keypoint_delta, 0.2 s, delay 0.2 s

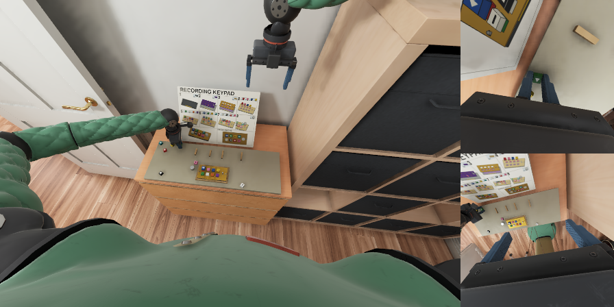R 120 343 494, 0 100 0, 100 0 -10, 110. L -281 777 561, 0 100 0, 12 0 -99, 19. Camera 803, 0 84 54, 100 0 0

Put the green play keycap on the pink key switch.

R500500500500500500500500500 L499496500500500504501500496
